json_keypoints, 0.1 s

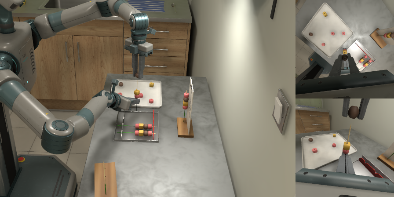R 638 -28 60, 54 72 -43, 80 -60 0, 2. L 642 -23 202, 0 0 -100, 80 -60 0, 23. Base. Camera 695 -1573 1005, 0 86 -51, 100 2 3
{"right": {"points": [572.7, -114.7, 112.2, 629.2, -21.9, 60.1, 646.4, -34.9, 60.1]}, "left": {"points": [642.5, -23.6, 322.3, 659.3, -36.4, 202.2, 624.7, -10.4, 202.4]}, "base": [0.0, 0.0, 0.000]}

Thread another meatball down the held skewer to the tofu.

{"right": {"points": [573.1, -114.6, 110.8, 630.1, -22.5, 58.2, 646.1, -34.6, 58.2]}, "left": {"points": [640.2, -27.3, 313.3, 656.4, -39.8, 193.3, 622.9, -14.7, 193.4]}, "base": [0.0, 0.1, 0.000]}
